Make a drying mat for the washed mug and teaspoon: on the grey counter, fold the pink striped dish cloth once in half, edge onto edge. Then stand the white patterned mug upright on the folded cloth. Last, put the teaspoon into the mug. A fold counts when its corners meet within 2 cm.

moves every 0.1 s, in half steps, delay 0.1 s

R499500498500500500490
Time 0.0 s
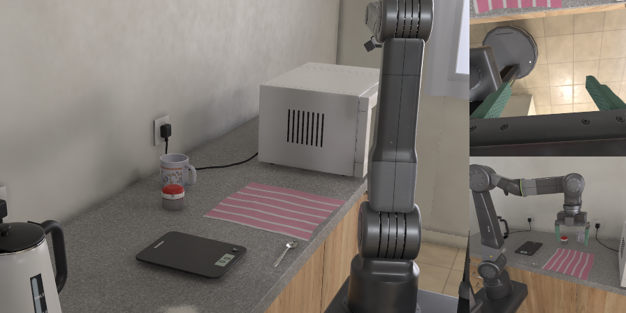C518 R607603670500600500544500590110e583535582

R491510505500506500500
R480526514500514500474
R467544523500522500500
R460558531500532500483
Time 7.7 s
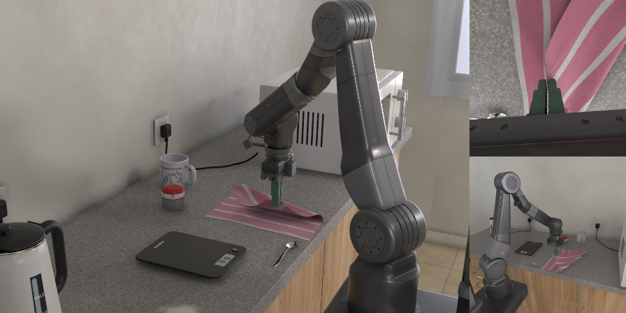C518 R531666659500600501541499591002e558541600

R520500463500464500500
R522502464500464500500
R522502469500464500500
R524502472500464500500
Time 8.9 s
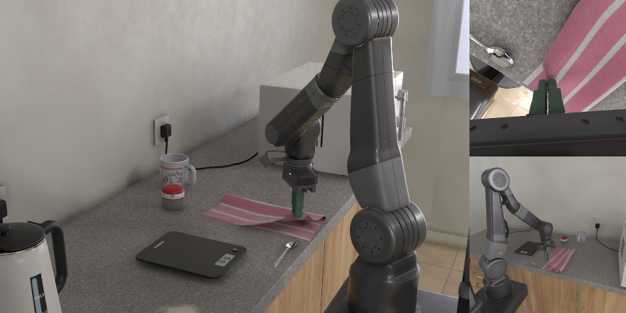C518 R543667643500600500472500596002e566537589

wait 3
R500500500
hold
R500500500
hold
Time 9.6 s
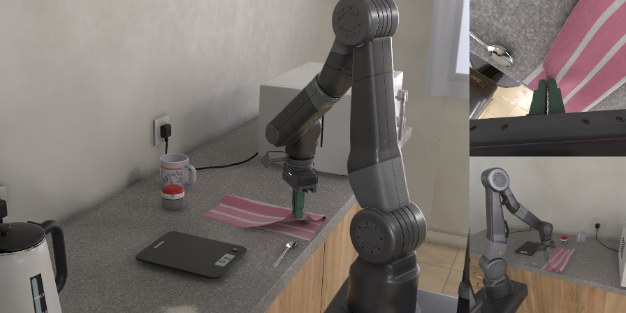C518 R543668643500600500471500596002e566537589

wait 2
R506508495
R510518493
R510526493
R506530495
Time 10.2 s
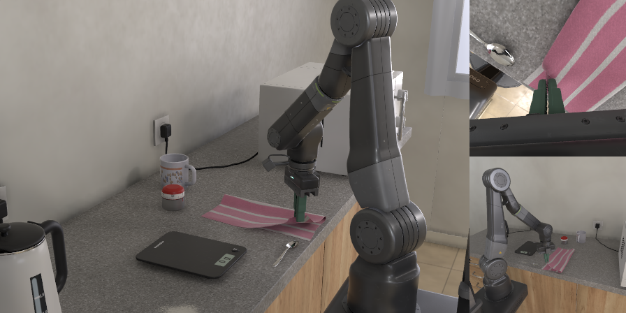C518 R544670643500600500471500596002e565538590

R504530496
R504526498500500500540
R504514498500500500540
R501504497500500500540
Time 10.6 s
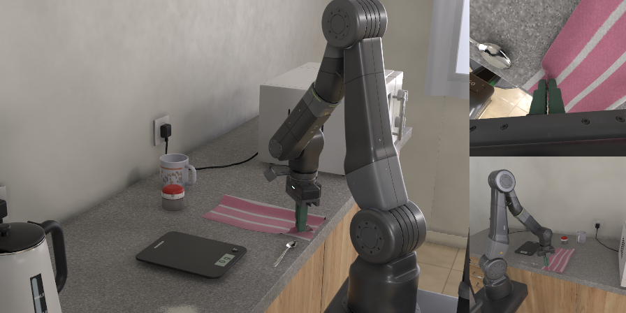C518 R545676642500600499471501596002e562539595

R501498497502500499540
R499498498502500499535
hold
R501500497
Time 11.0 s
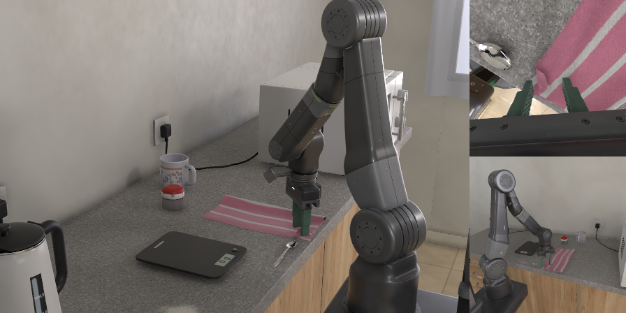C518 R545676642500600500471500596042e561539595

R503504492
R506508486500500500492
R509508478
R511502472500500500486
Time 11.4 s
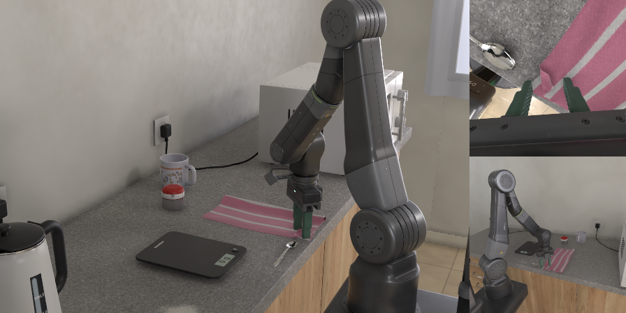C518 R546678640501600500471500596045e561539595

R512498470
R512498470501500502495
R511500472
R510500475
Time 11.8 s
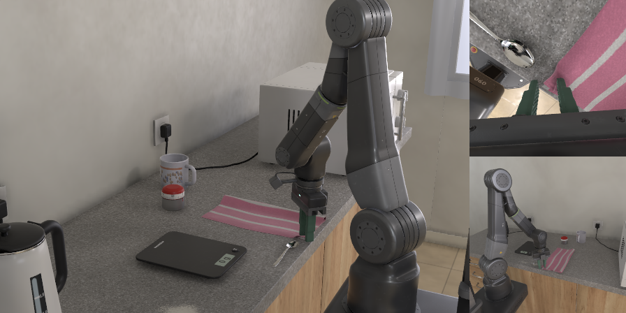C518 R548678633500600501471499596026e563538592

R506504486
R502508495
hold
hold
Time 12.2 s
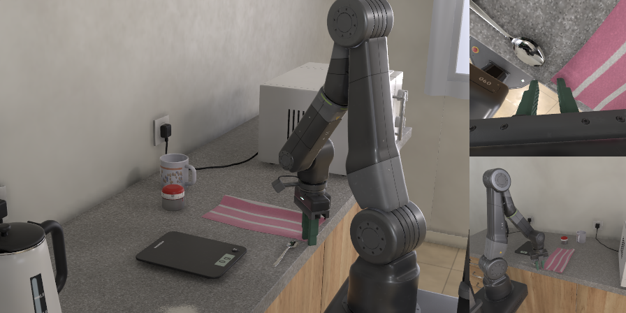C518 R549679631500600501471499596026e564538590

hold
hold
R500474500
R496446504498500501506
R478436522
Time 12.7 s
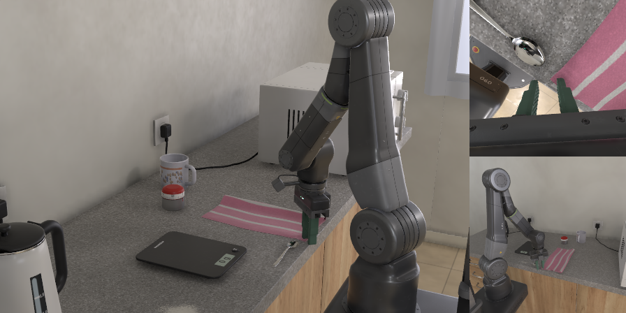C518 R549677631500600501471499596026e566537588

R455440548499502503513
R437458566499504503500
R428474575498506505521
R425482578498506505500
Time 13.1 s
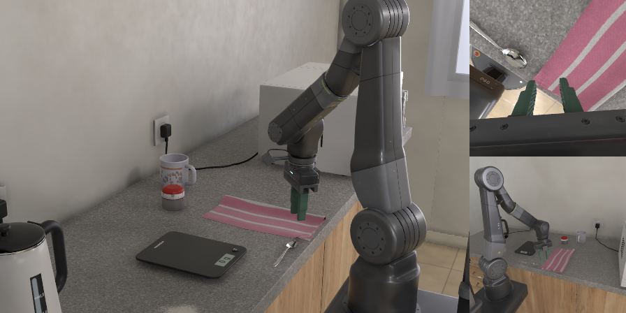C518 R541664640498600500472500596039e568536585

R426482580500506504507
R425482578500506504500
R427480577501506506508
R427480577499506507500
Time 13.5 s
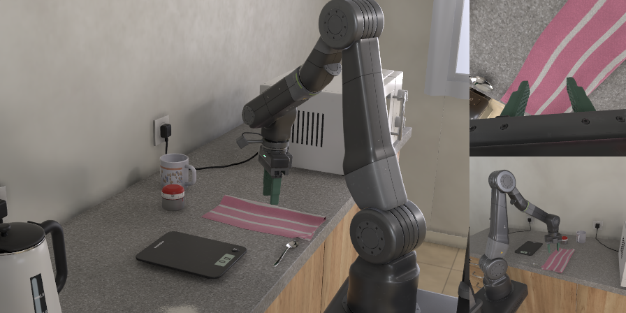C518 R524660658495600499477500597054e559540597

R427480577499506507507
R427482577501506506500
R426482575500506504508
R426480575500506504500
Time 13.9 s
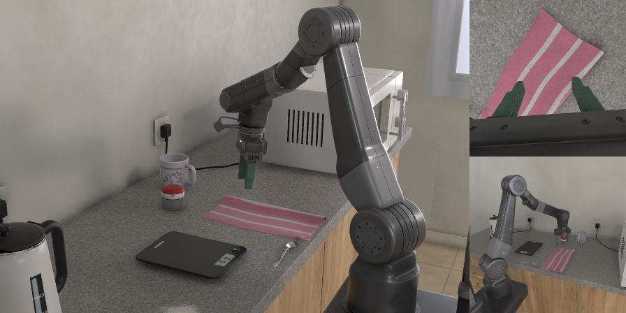C518 R508656675490600499481500598069e550546608

R427480577501506506507
R427480577499506507500
R429480576499504507508
R428480575501506506500
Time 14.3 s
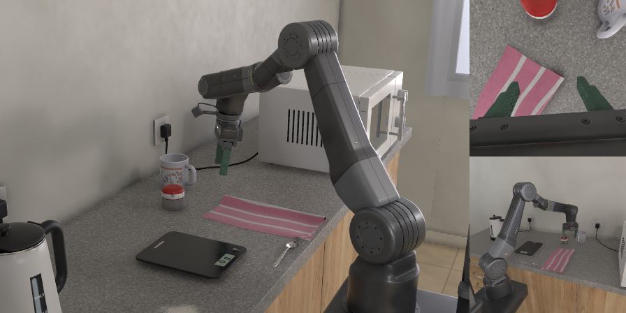C518 R492652693487599498486500599084e540556620

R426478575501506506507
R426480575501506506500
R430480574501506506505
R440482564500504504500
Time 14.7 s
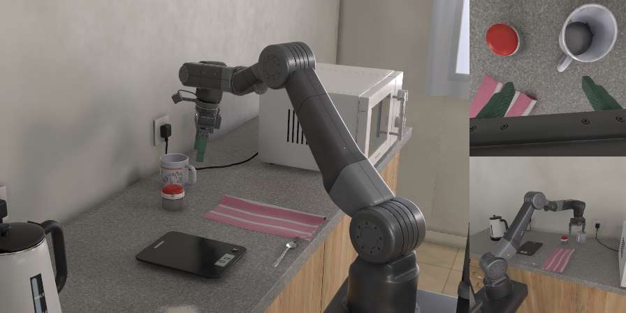C518 R475648710483598498490500599099e530570632

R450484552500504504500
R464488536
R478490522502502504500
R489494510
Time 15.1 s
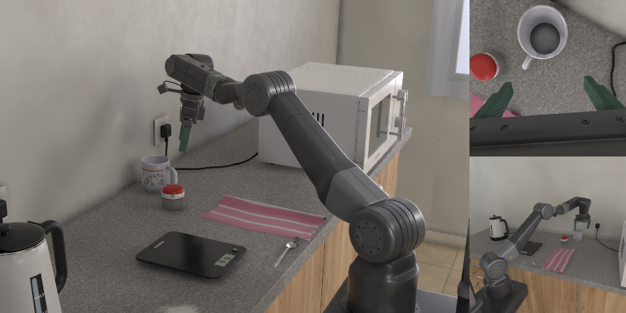C518 R464646722481598498493500600104e522589642

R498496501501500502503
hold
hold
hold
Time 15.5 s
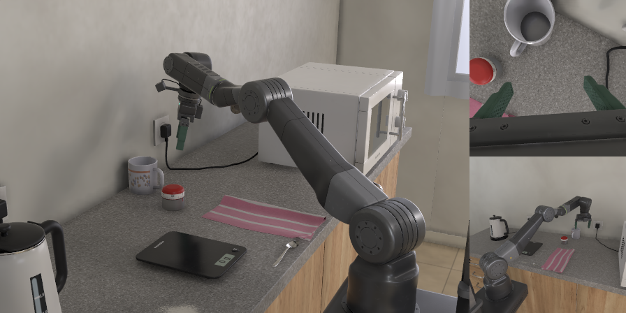C518 R463645724479598499493500600104e521592644

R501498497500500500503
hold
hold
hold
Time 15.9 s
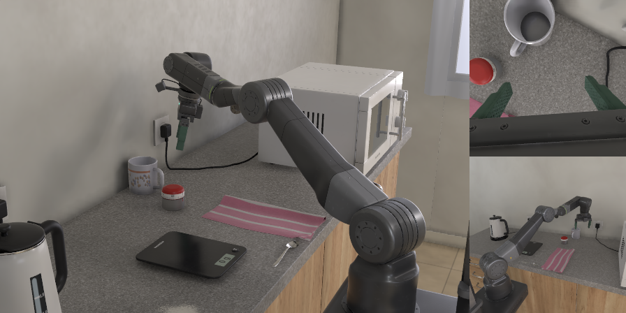C518 R463645724479598498493500600107e521592644

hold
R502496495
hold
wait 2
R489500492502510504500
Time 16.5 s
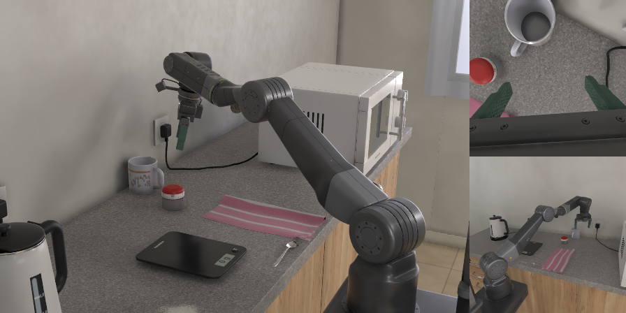C518 R463645724479598499493500600107e521591643

R475502486502518508500
R462502479503526510500
R456504475502532513500
R452504475503534514500
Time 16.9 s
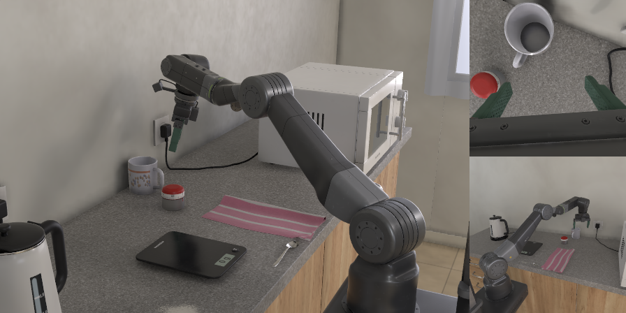C518 R458646721475597502506499600107e521587640

R452504475503534514500
R453504477503534514500
R456506480505532513500
R462514483503524510500
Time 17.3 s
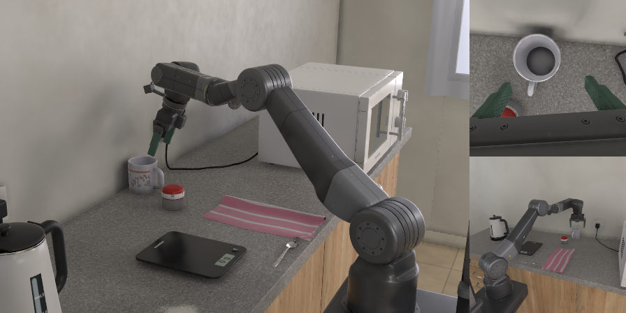C518 R447647717467594512531499595107e519581633

R468522489501516506500
R473536500502508504500
R478546505501502502500
R479550508
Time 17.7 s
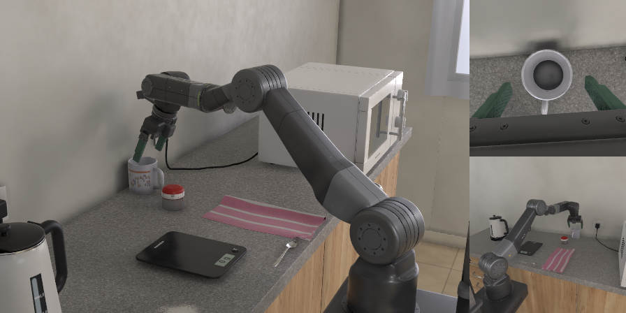C518 R439653715464591518544500590107e516583631

R481550507
R483544506
R487532505
R494516501
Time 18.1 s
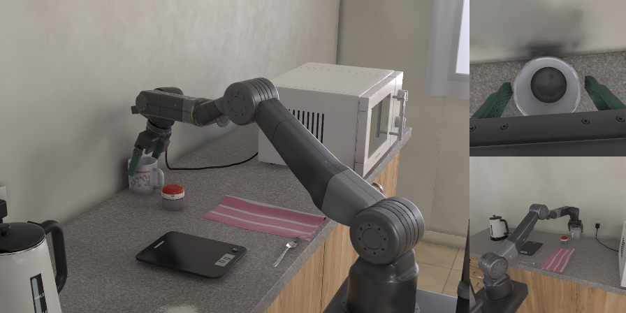C518 R435664717464591518544500590107e512591634

hold
hold
R501498497500500500460
R501498497500500500460
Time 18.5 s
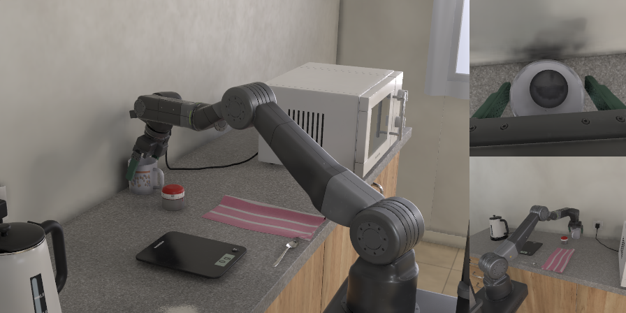C518 R434666718464591518544500590107e511593635

R501498497500500500460
R501498497500500500460
R501498497500500500460
R501498497500500500490
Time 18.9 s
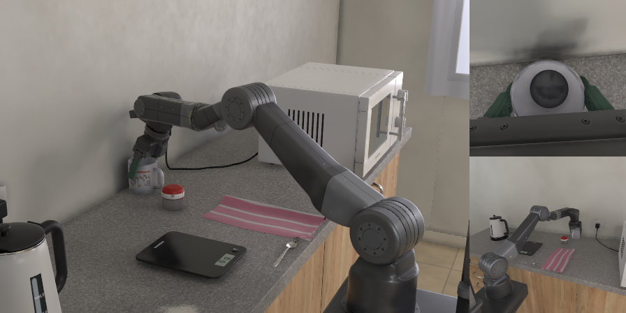C518 R434666718464591518544500590085e511593635

R501494497500500500490
R501476497500500500490
R501452497
R504436498
R504434498
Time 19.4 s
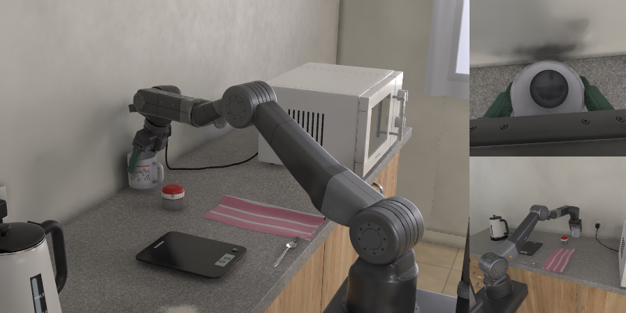C518 R434660718464592518544500590085e511592634

R501444497
R501460497
R501478497
hold
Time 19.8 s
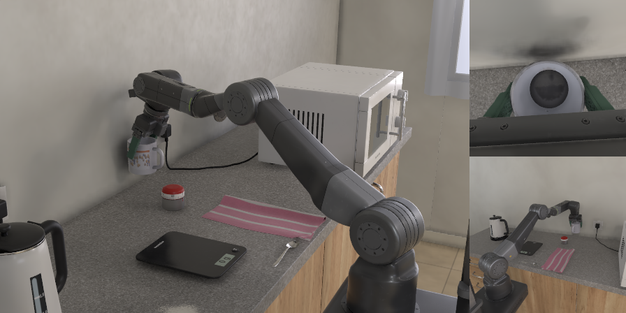C518 R434650718464592518544500590085e512590634

hold
hold
R518476487
R537458477
R562458462
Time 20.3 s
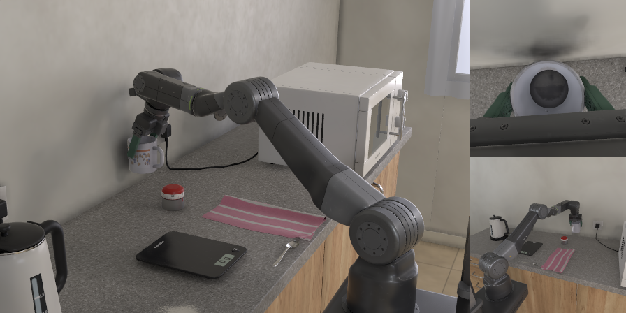C518 R435649717464592518544500590085e513588633

R579480451
R589492446
R593496444
R591496445
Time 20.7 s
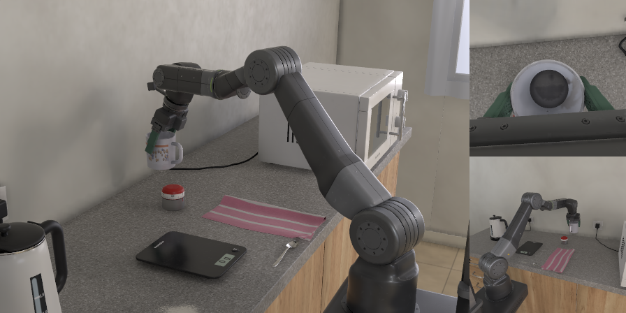C518 R451644708463591518544500590085e526568624

R591496445
R591496445
R591496445
R591496445
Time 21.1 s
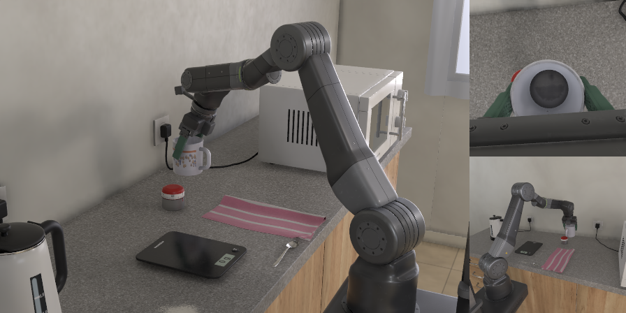C518 R470644696463591518544500590085e539553614

R589496446
R589496446
R591498445
R591498445
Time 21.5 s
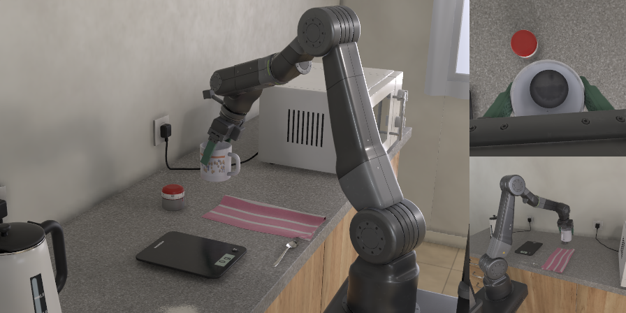C518 R490643685463591518544500590085e552544604

R592496447
R592496447
R587502447
R572530457
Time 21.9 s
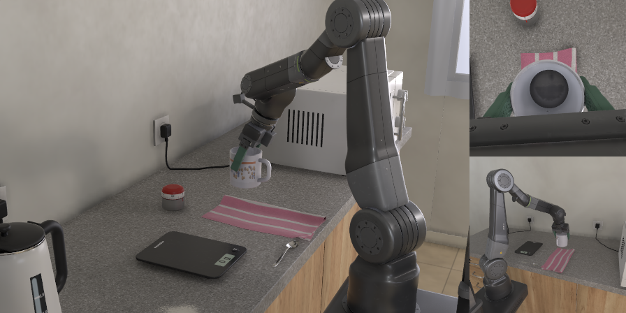C518 R510643673463591518544500590085e565538592

R552558469
R526572485
R508568494
R501554497
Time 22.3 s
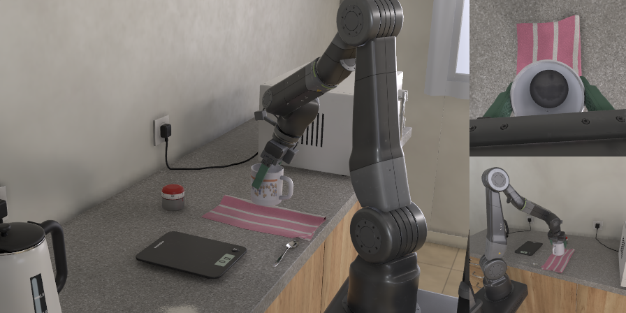C518 R522654666463591518544500590085e567537592

R499536498
R501524497
R501520497500500500521
R502510499
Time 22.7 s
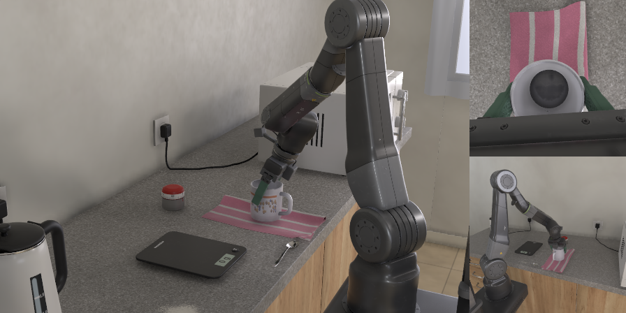C518 R522664666464591518544500590085e563540598

hold
R501500497
hold
hold
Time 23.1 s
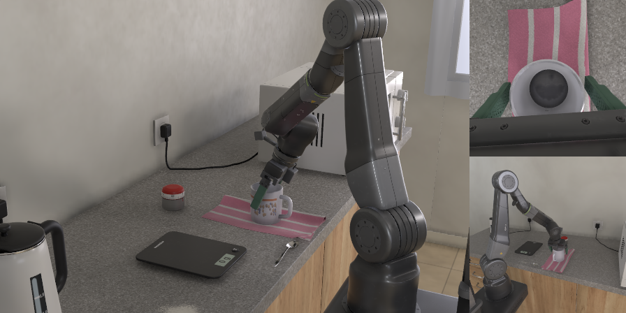C518 R522666666464591518544500590106e563540599

hold
hold
hold
R498500501
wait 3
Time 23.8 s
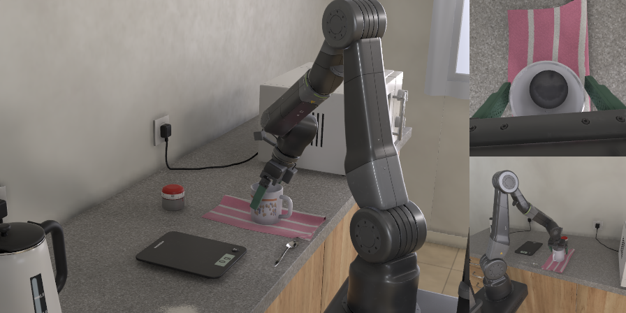C518 R522666666464592518544500590106e562540599

R501472497
R501444497
R502426486500502500500
R503424476500506500493
